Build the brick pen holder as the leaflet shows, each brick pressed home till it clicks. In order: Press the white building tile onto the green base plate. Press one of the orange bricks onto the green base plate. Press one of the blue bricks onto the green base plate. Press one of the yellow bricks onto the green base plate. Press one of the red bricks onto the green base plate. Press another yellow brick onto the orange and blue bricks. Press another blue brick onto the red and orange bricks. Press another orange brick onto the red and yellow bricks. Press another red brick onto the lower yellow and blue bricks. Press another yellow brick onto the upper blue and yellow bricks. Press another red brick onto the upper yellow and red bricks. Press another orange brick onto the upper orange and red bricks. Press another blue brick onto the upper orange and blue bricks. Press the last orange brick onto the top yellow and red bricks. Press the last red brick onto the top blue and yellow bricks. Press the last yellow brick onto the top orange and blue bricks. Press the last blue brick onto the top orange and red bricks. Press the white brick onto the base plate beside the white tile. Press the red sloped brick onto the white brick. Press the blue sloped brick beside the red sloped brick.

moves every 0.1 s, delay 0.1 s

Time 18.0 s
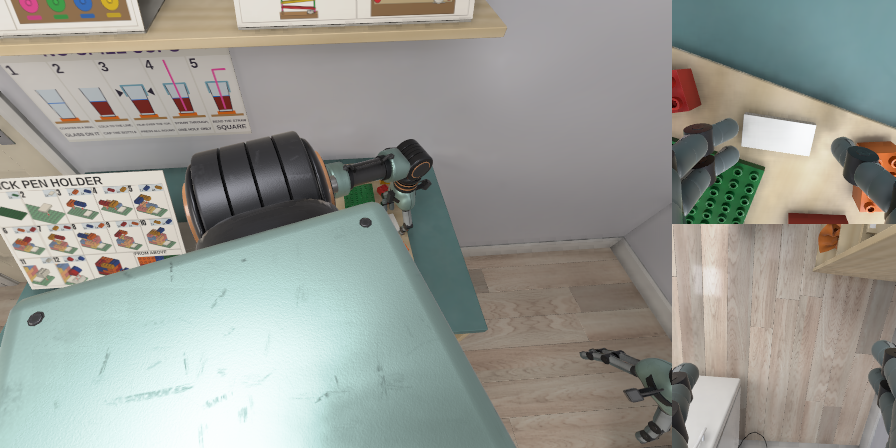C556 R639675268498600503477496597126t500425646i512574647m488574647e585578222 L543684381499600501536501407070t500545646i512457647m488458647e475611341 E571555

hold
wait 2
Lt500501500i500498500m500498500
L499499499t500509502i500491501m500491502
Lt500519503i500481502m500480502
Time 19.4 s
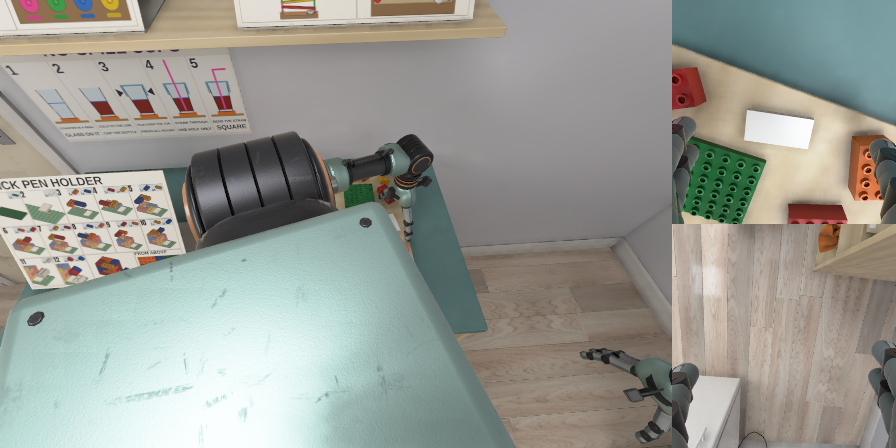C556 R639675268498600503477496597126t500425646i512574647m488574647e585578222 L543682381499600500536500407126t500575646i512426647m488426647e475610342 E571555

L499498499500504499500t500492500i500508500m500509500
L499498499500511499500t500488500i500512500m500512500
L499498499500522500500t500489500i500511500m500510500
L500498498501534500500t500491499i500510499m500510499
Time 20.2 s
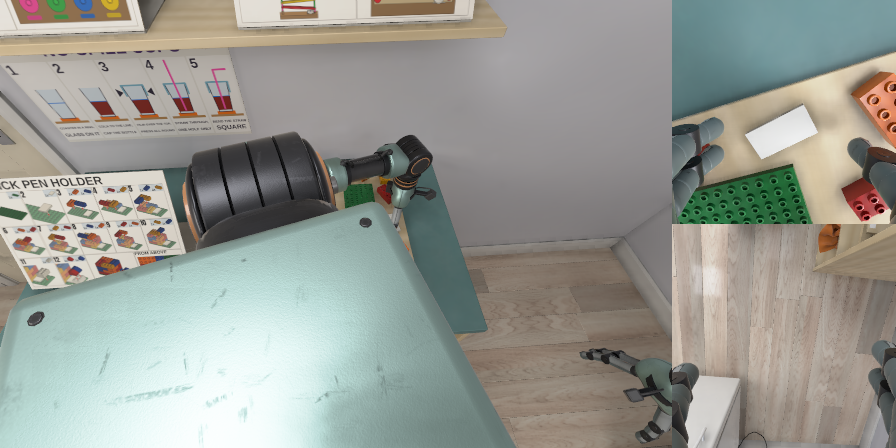C556 R639675268498600503477496597126t500425646i512574647m488574647e585578222 L543682381500600501464501407092t500557646i512449647m488447647e474610342 E571555

L499500499501545500500t500493500i500511492m500511495
L499501499500545499500t500492500i500513486m500512489
L499501499500537499500t500492498i500512487m500512485
L499501499500525500500t500491494i500509491m500511488
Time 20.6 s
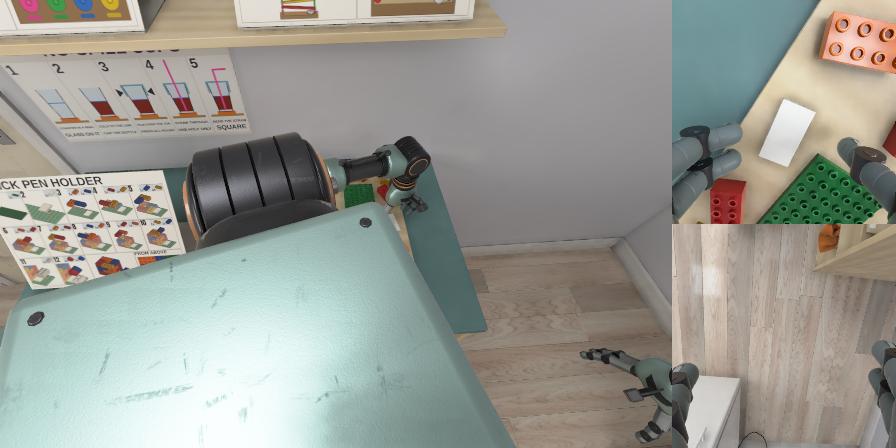C556 R639675268498600503477496597126t500425646i512574647m488574647e585578222 L543683381502600501415502448067t500548646i512465636m488463640e473609342 E571555

L499500498500514500500t500491491i500503497m500503494
Lt500490487i500502499m500503498
Lt500489489m500502500
Lt500493497i500502499
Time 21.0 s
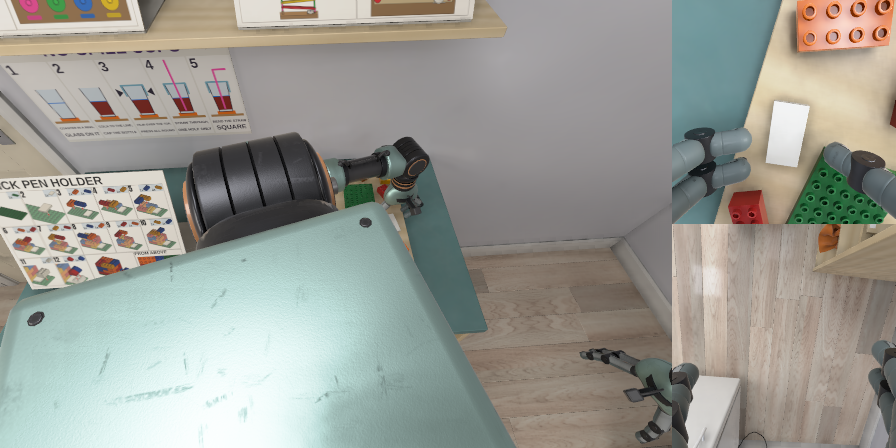C556 R639675268498600503477496597126t500425646i512574647m488574647e585578222 L543684380502600501407502464048t500535634i512471631m488470631e473609342 E571555

Lt500501505i500504499m500504499
Lt500503502i500501500m500501500
Lt500499496
hold
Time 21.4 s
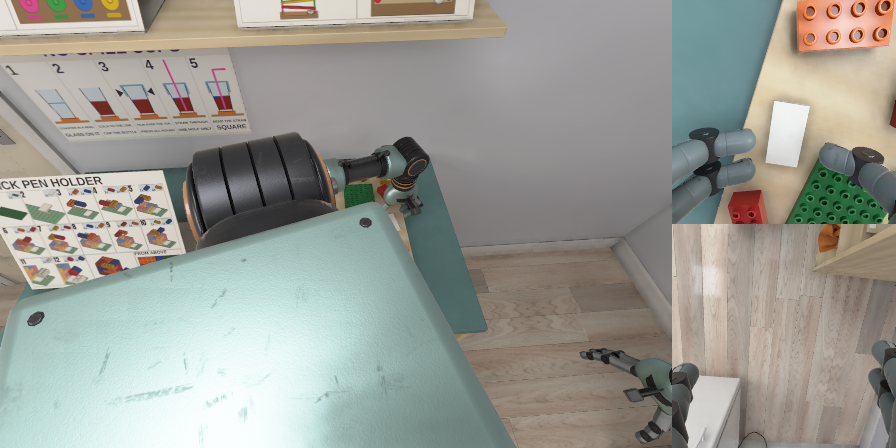C556 R639675268498600503477496597126t500425646i512574647m488574647e585578222 L543684381502600501407502464042t500532632i512473630m488473631e473609342 E571555

Lt500498497i500498501m500498501
Lt500505506i500490508m500491508
Lt500521516i500475516m500475516
Lt500535516i500462515m500463515
Lt500533509i500468508m500468508
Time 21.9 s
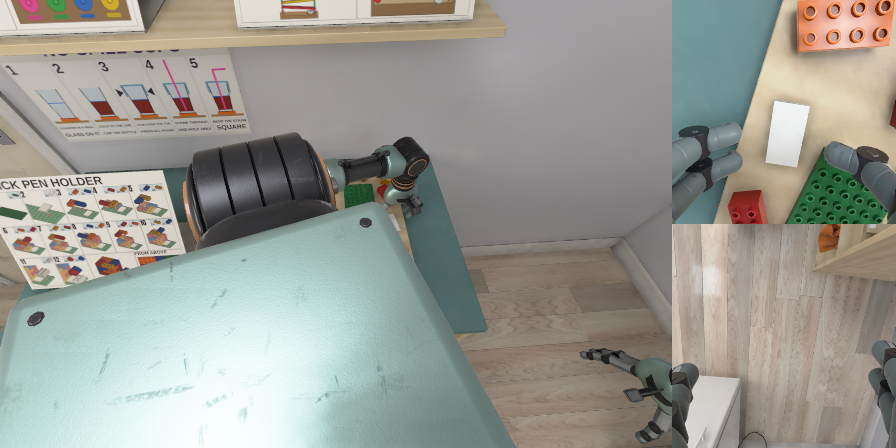C556 R639675268498600503477496597126t500425646i512574647m488574647e585578222 L543684381502600501407502464071t500544642i512456643m488456643e473609342 E571555

hold
Lt500512498i500493499m500492499
Li500495499m500494499
Lm500496499
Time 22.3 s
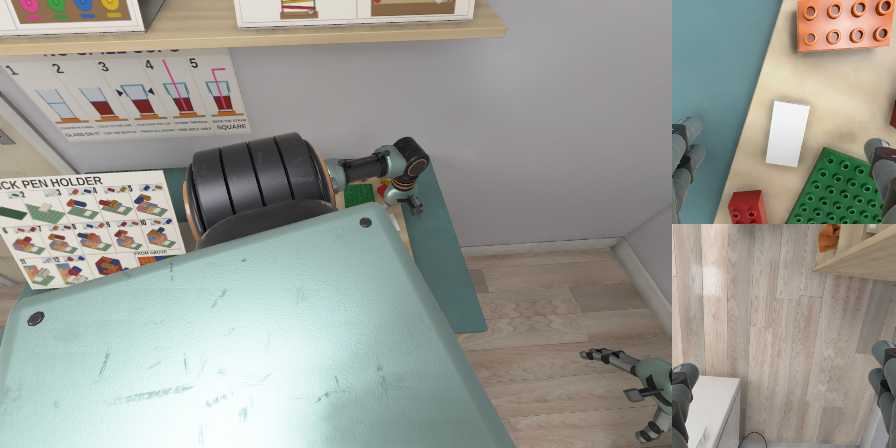C556 R639675268498600503477496597126t500425646i512574647m488574647e585578222 L543684381502600501407502464126t500573646i512430647m488430647e473609342 E571555

L499496498500502500500t500493500i500506500m500506500
L499488494500508500500t500488500i500512500m500512500
L498485492501510500500t500489500i500512500m500511500
L498490495501507500500t500491499i500511499m500510499
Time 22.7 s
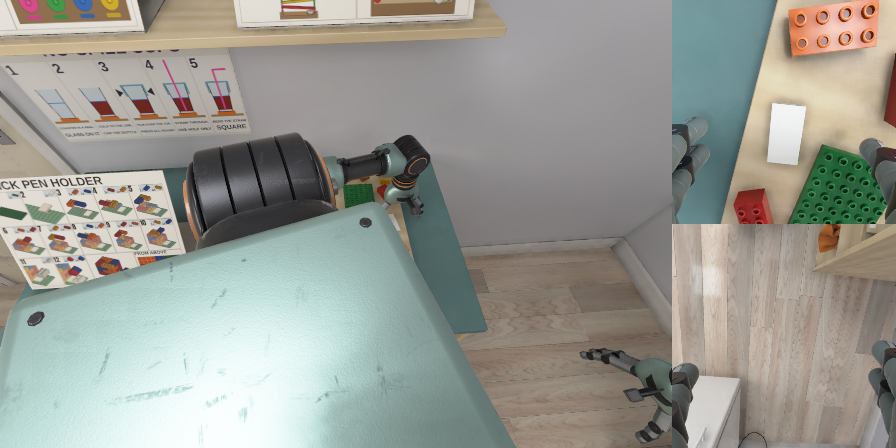C556 R639675268498600503477496597126t500425646i512574647m488574647e585578222 L543681379502600501404503471112t500565646i512437647m488436647e472609343 E571555

Lt500493500i500511500m500511500
L500498499t500494500i500512500m500511500
Lt500494500i500512500m500512500
Lt500493500i500512500m500511500
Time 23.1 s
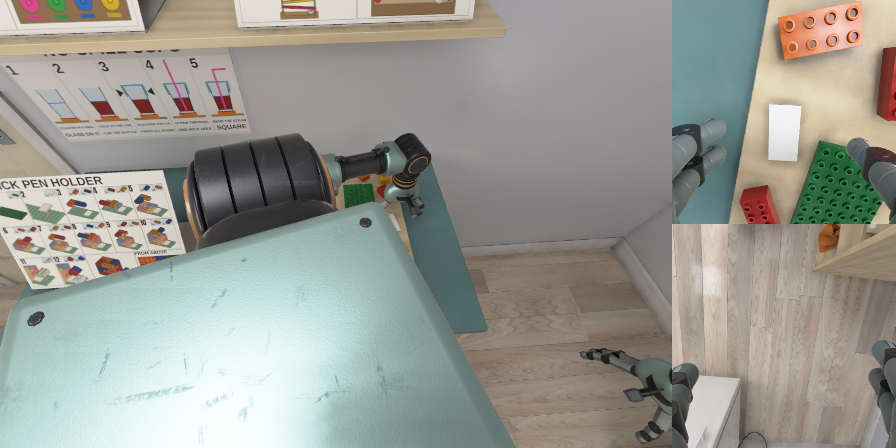C556 R639675268498600503477496597126t500425646i512574647m488574647e585578222 L543679379502600501403503474090t500557646i512450647m488449647e470607343 E571555

Lt500493500i500512500m500511500
Lt500492500i500512500m500512500
Lt500491500i500512500m500512500
Lt500491500i500510500m500512500
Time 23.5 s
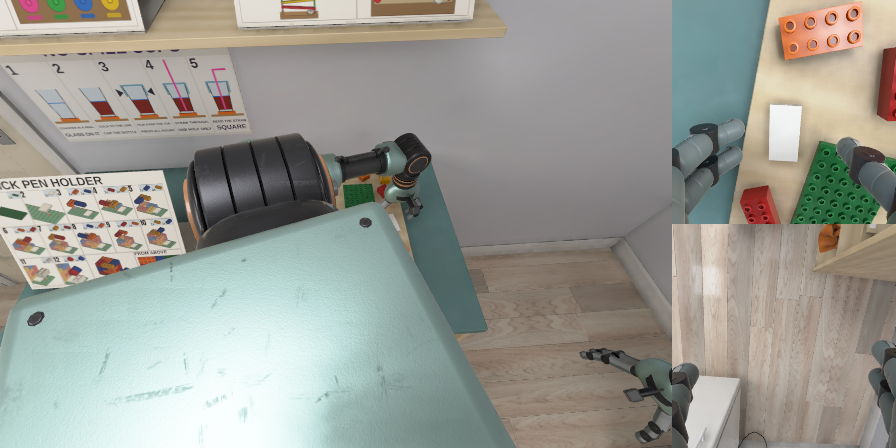C556 R639675268498600503477496597126t500425646i512574647m488574647e585578222 L543679379502600501403503474068t500548646i512464647m488462647e470607343 E571555

Lt500491500i500505500m500505500
Lt500489500i500504500m500505500
Lt500488500i500502500
Lt500498499i500503499m500504499
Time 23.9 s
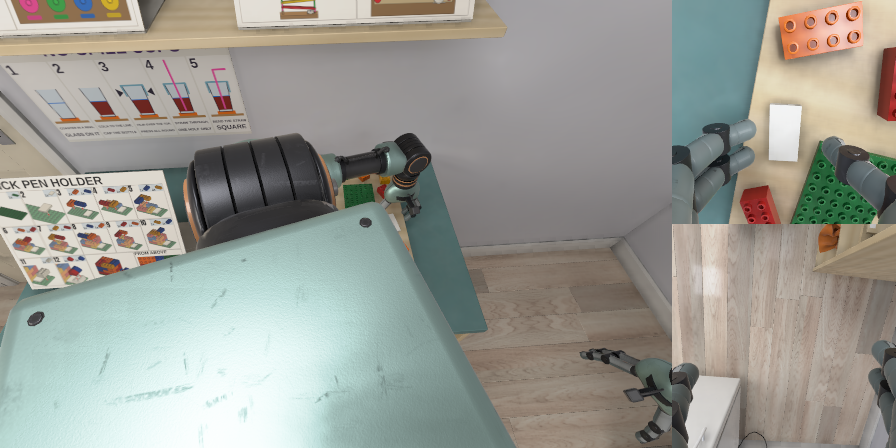C556 R639675268498600503477496597126t500425646i512574647m488574647e585578222 L543679379502600501403503474048t500536646i512472647m488471647e470607343 E571555

Lt500496499i500505499m500506499
L499500499i500501500m500501500
L500513499t500494499i500502500m500502500
L500526499t500498500i500498500m500498500
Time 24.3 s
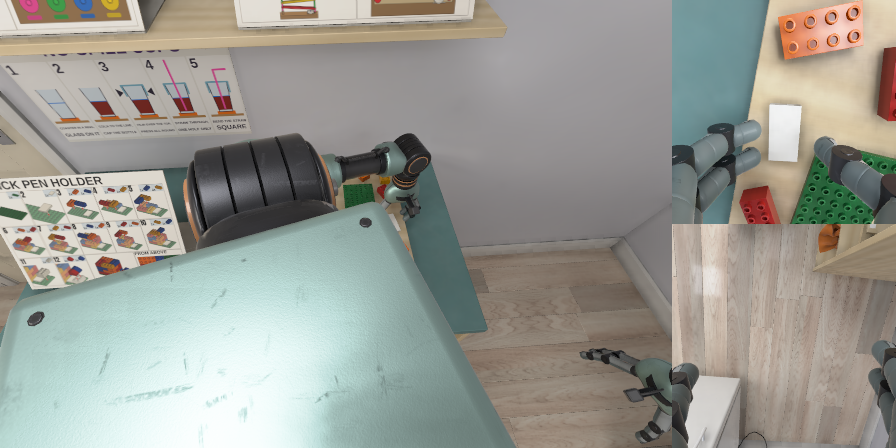C556 R639675268498600503477496597126t500425646i512574647m488574647e585578222 L543680379502600501403503474039t500531645i512475646m488475646e470608343 E571555

L500524499t500498500i500498500m500498500
L500514499
L499506499
hold
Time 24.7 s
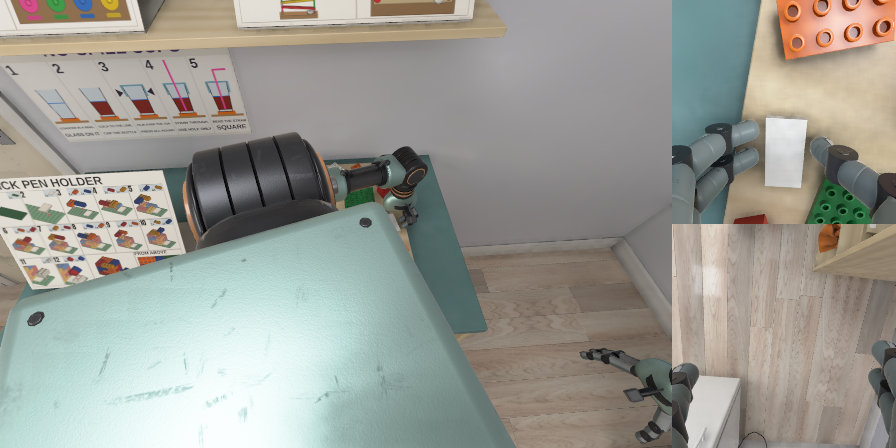C556 R639675268498600503477496597126t500425646i512574647m488574647e585578222 L543689379502600501403502474038t500528645i512473646m488473646e474612339 E571555

hold
Lt500498500i500503500m500503500
Lt500496500i500504500m500504500
Lm500504500
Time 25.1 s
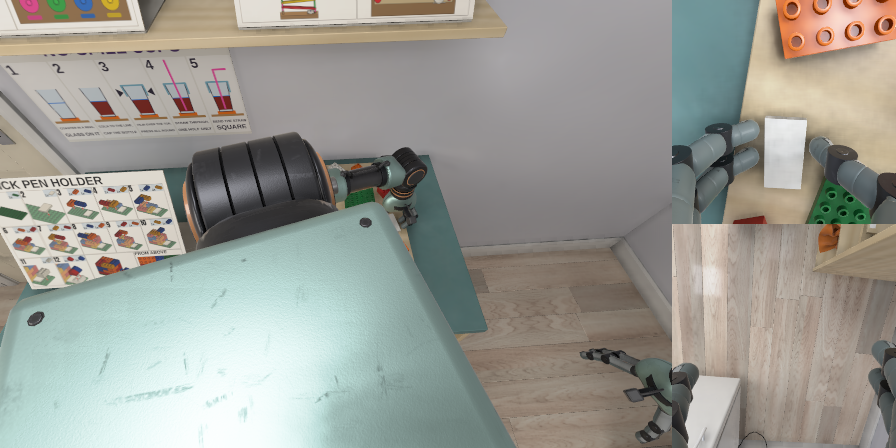C556 R639675268498600503477496597126t500425646i512574647m488574647e585578222 L543690379502600501403503474037t500528645i512474646m488474646e474612339 E571555

Lt500496500i500504500m500504500
Lt500496500i500504500m500504500
Lt500496500i500504500m500504500
Lt500496500i500504500m500504500
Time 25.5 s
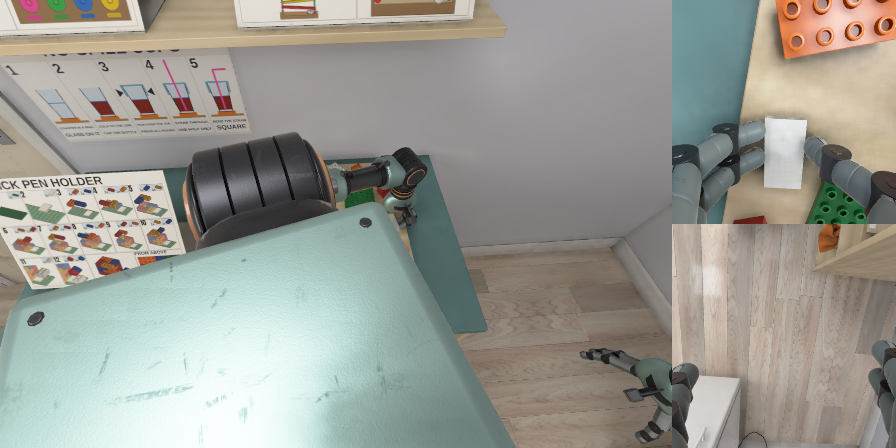C556 R639675268498600503477496597126t500425646i512574647m488574647e585578222 L543690379502600501403503474027t500523645i512479646m488479646e474612339 E571555

Lt500500501i500500501m500501500
Lt500497499i500502499m500502499
Lt500495498i500503499m500503499
Lt500494498i500505499m500504499
Lm500504499
Li500504499
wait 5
L500500495
L500500491
L500500489
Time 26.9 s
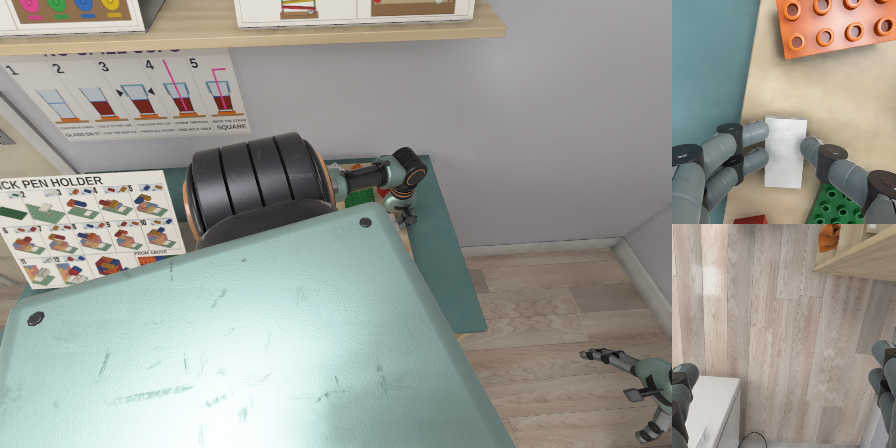C556 R639675268498600503477496597126t500425646i512574647m488574647e585578222 L543689379502600501403503474022t500521645i512481646m488481646e474612339 E571555

L500501489t500498500
L499501491t500501500i500500501m500500501
Lt500503501i500498501m500498501
L498501497499499500500t500505500i500496500m500497500
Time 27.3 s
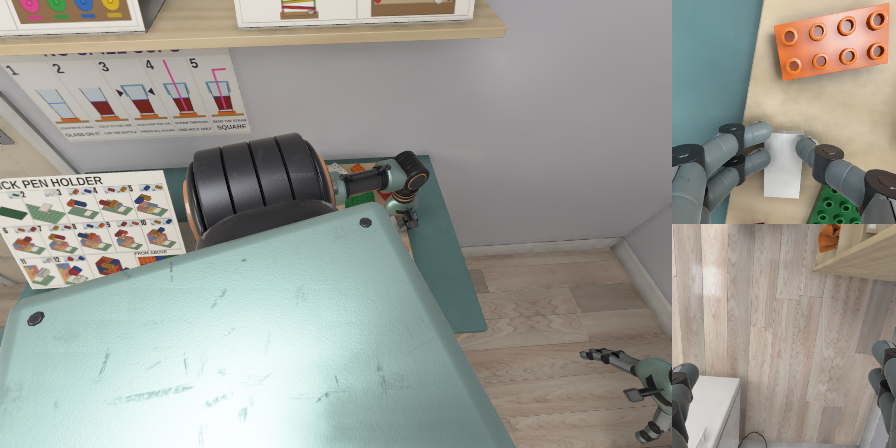C556 R639675268498600503477496597126t500425646i512574647m488574647e585578222 L544689376503600502403503474018t500517644i512483646m488482645e473613338 E571555

Lt500506500i500495499m500495500
Lt500506500i500494499m500494500
Lt500505501i500494501m500491502
Lt500504501i500495501m500491502
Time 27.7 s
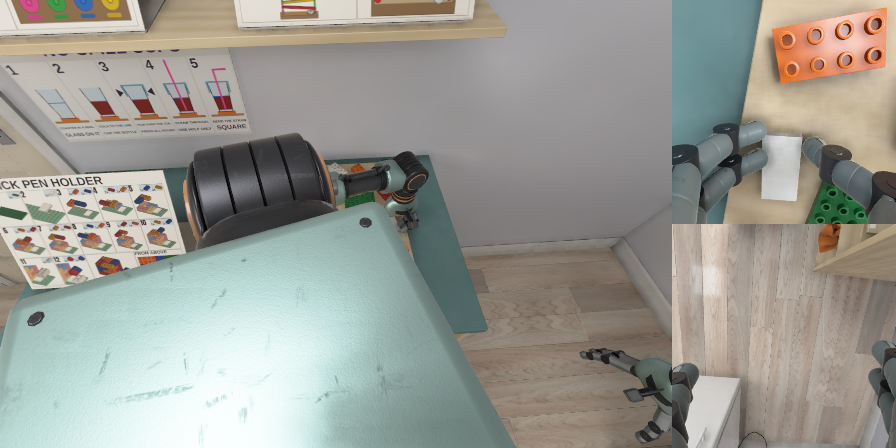C556 R639675268498600503477496597126t500425646i512574647m488574647e585578222 L543689375503600501404503474028t500524644i512478645m488479645e473613338 E571555

Lt500503501m500493501
Lm500498500
Lt500502501m500501500
Lt500502501
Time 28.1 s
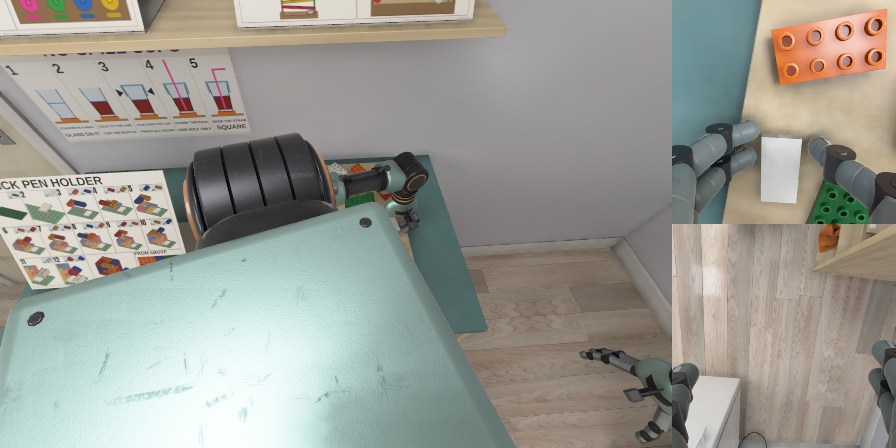C556 R639675268498600503477496597126t500425646i512574647m488574647e585578222 L543690375503600501404503474038t500527645i512473646m488472647e473613338 E571555

hold
Lt500502500
hold
L499498499t500502500
L499492499t500502500
L500485499t500501500
L500481499500501501500t500499500
L499482499499500503500
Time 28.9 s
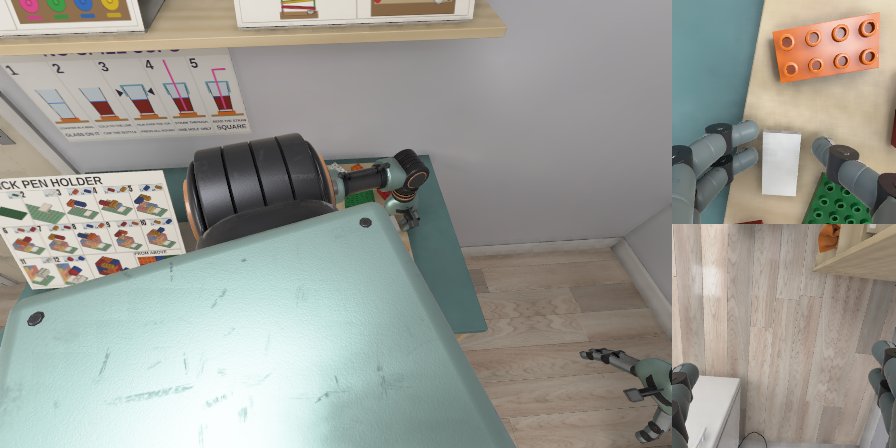C556 R639675268498600503477496597126t500425646i512574647m488574647e585578222 L543687375503600501404503474040t500530646i512473646m488472647e472612339 E571555

L500488499
hold
hold
hold
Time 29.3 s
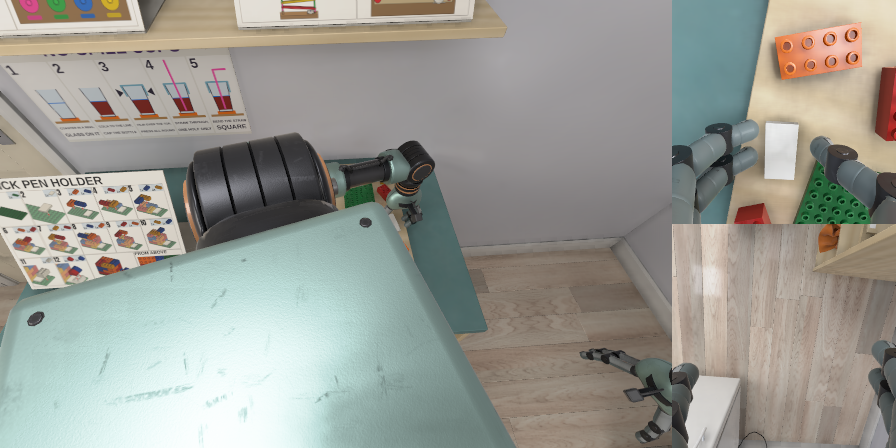C556 R639675268498600503477496597126t500425646i512574647m488574647e585578222 L543682375500600500404500474039t500529646i512473646m488472647e472611341 E571555

Li500499500
Lt500507502i500493502m500493502
Lt500521504i500478504m500478504
Lt500534503i500465502m500468502
Lt500538498i500465499m500462498
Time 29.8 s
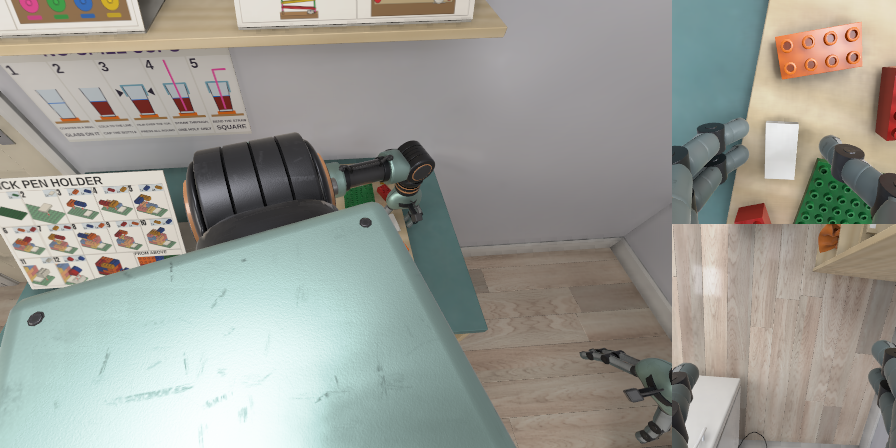C556 R639675268498600503477496597126t500425646i512574647m488574647e585578222 L543682375500600500404500474065t500541649i512460650m488459650e472611341 E571555

Li500473496m500473496
Lt500516496
Li500493498m500494498
Lt500503499
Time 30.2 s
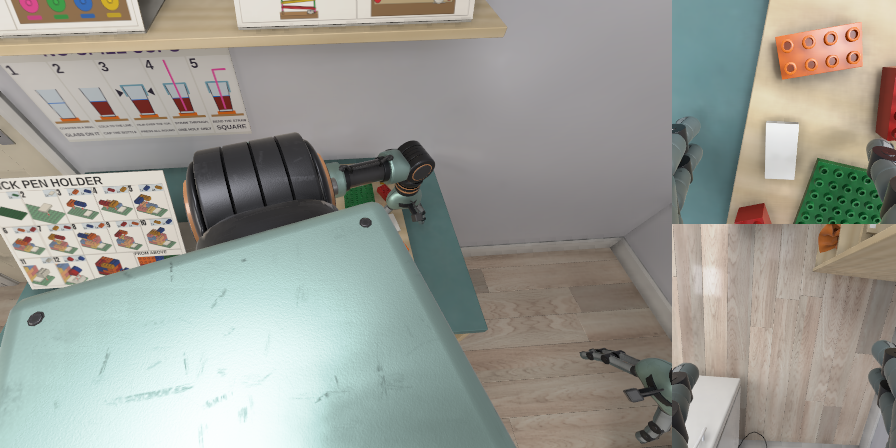C556 R639675268498600503477496597126t500425646i512574647m488574647e585578222 L544682375500600500404500474126t500575646i512428647m488428647e472611341 E571555

L499499499t500495500i500504500m500504500
L497502504501500499500t500487500i500512500m500512500
L495504508501500497500t500488500
L496502506t500490499i500510499m500510499
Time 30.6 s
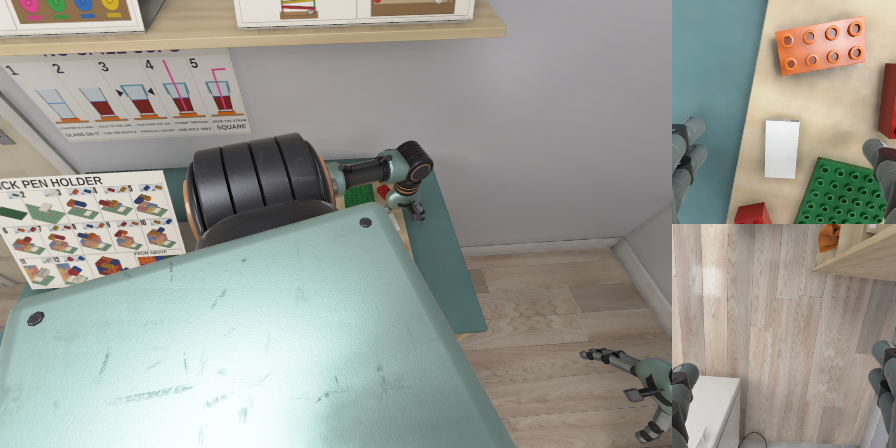C556 R639675268498600503477496597126t500425646i512574647m488574647e585578222 L543683376501600500404501474115t500567646i512435647m488435647e472610341 E571555

L498500502t500493500i500511500m500511500
Lt500494500i500511500m500511500
Lt500494500i500512500m500512500
Lt500494500i500511498m500511498
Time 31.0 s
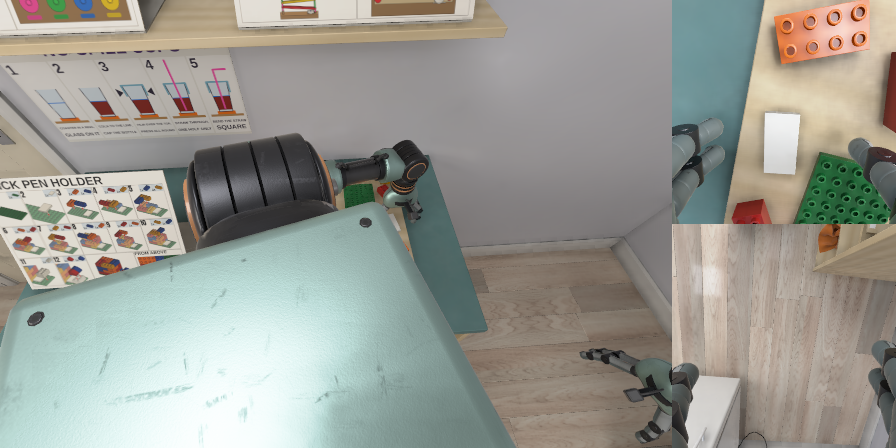C556 R639675268498600503477496597126t500425646i512574647m488574647e585578222 L542684378503600500404503474093t500558646i512448647m488448647e471609341 E571555

Lt500493500i500512493m500512493
Lt500492499i500513487m500513487
Lt500491498i500512486m500512486
Lt500491495i500510491m500510491
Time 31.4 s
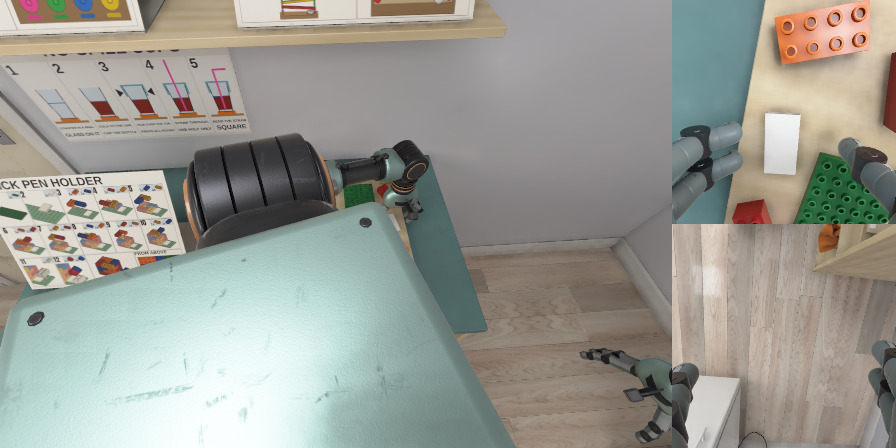C556 R639675268498600503477496597126t500425646i512574647m488574647e585578222 L542684378503600500404503474067t500549645i512465637m488465637e471610341 E571555

Lt500491492i500503496m500503496
Lt500490488i500503499m500503499
Lt500489488
Lt500492496i500502499m500502499
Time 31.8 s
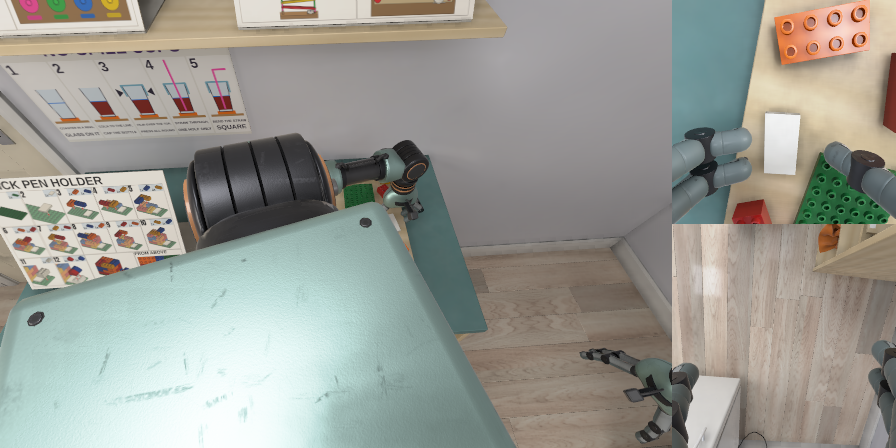C556 R639675268498600503477496597126t500425646i512574647m488574647e585578222 L542684378503600500404503474048t500536635i512471631m488471631e471610341 E571555

Lt500505505i500501500
Lt500503502
Lt500499496
Lt500495494
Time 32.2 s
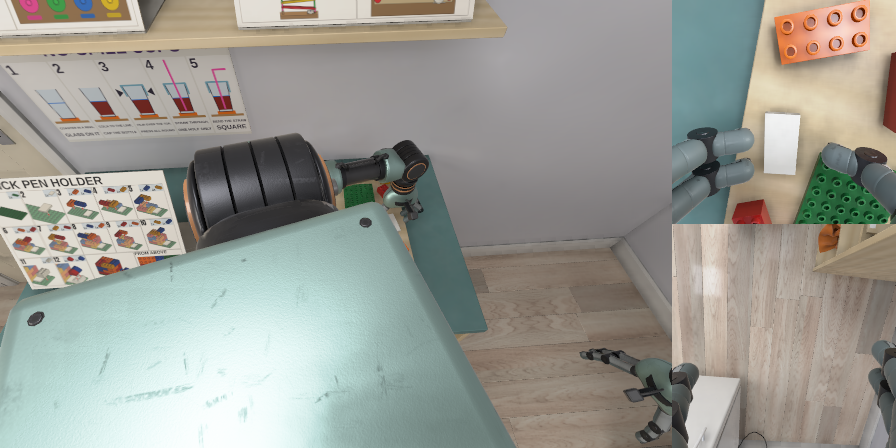C556 R639675268498600503477496597126t500425646i512574647m488574647e585578222 L542684378503600500404503474046t500535634i512472631m488472630e471610341 E571555

Lt500495497
L499498505t500501500i500501499m500501500
L498498512t500498500i500500499m500500501
L499498511
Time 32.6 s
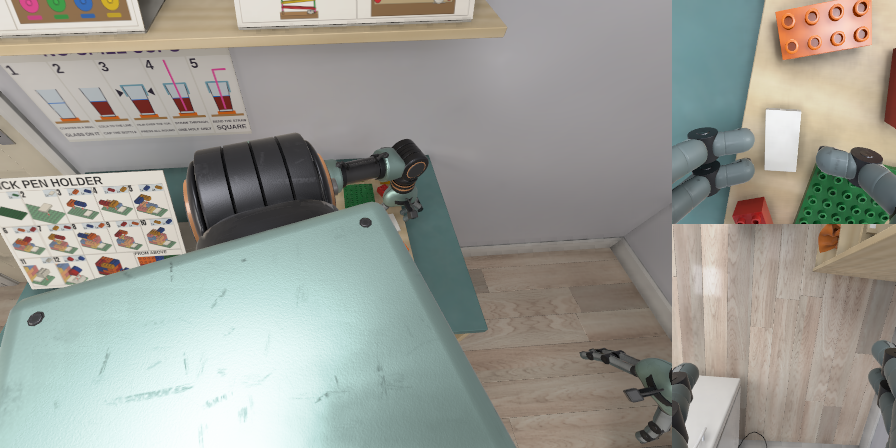C556 R639675268498600503477496597126t500425646i512574647m488574647e585578222 L542684380503600500404503474041t500531630i512473630m488473630e471609342 E571555

Lt500498499i500499500m500499500
hold
hold
hold
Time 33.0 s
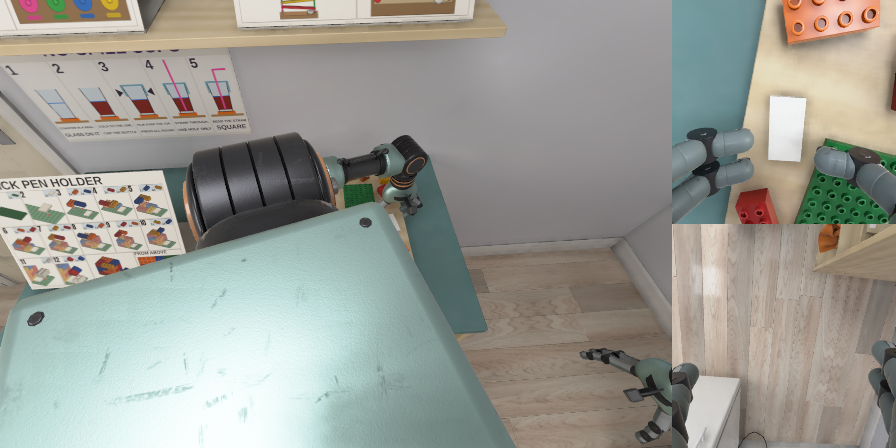C556 R639675268498600503477496597126t500425646i512574647m488574647e585578222 L542684382503600500404503474040t500529629i512472630m488472631e472609343 E571555

L499499499
Lt500504504i500496504m500497504
L499499499t500516513i500484513m500484513
Lt500530517i500467517m500467517
Lt500536512i500465512m500465512
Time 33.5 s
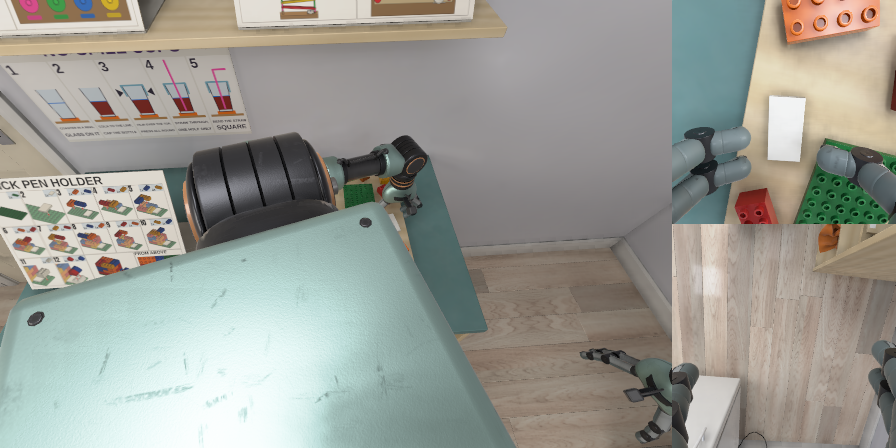C556 R639675268498600503477496597126t500425646i512574647m488574647e585578222 L542684382503600500404503474050t500534635i512467636m488467636e472609343 E571555

Lt500530503i500472503m500472503
Li500485499
Lt500508498i500493499m500493499
hold
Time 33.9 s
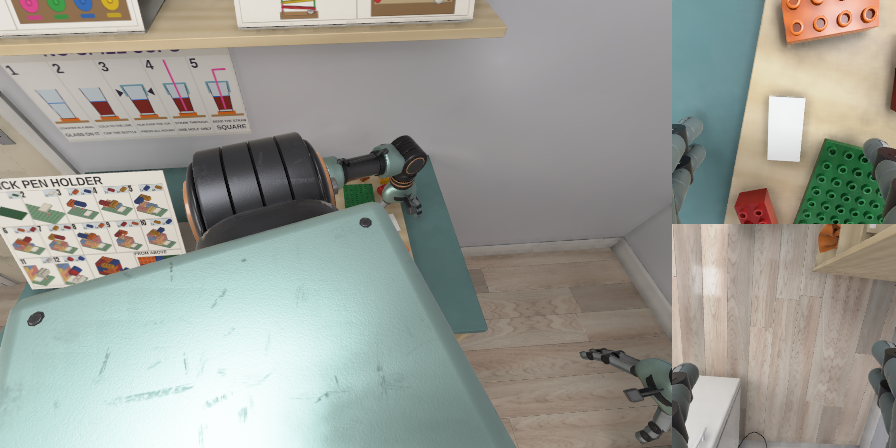C556 R639675268498600503477496597126t500425646i512574647m488574647e585578222 L542684382503600500404503474126t500572646i512429647m488429647e472609343 E571555

L499498499t500498500i500503500m500503500
L499492499t500486500i500512500m500512500
L499485498i500512500m500512500
L499486498t500489500i500511500m500511500
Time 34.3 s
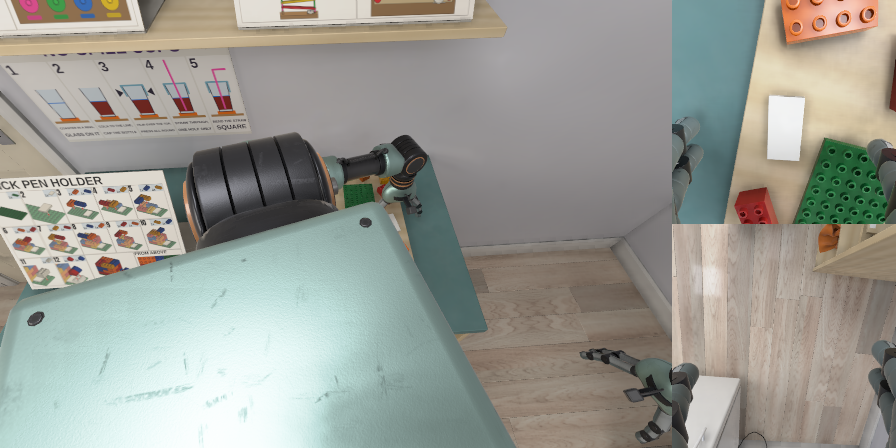C556 R639675268498600503477496597126t500425646i512574647m488574647e585578222 L542683382503600500404503474122t500570646i512431647m488432647e472608343 E571555

Lt500493500i500511500m500511500
Lt500495500i500512500m500511500
Lt500496500i500512500m500511500
Lt500495500i500512500m500511500
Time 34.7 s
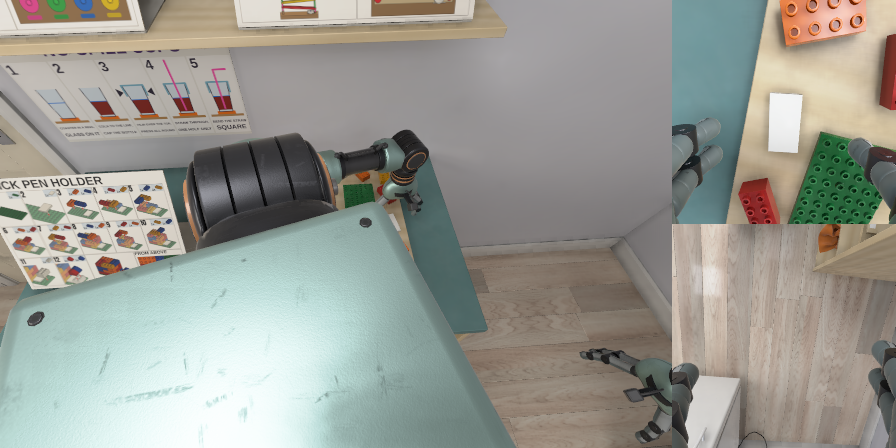C556 R639675268498600503477496597126t500425646i512574647m488574647e585578222 L542680381503600501404503474094t500557646i512446647m488446647e471607345 E571555

Lt500493500i500512500m500511500
L499498499t500491500i500512500m500511500
Lt500491500i500512500m500512500
Lt500491500i500512500m500512500
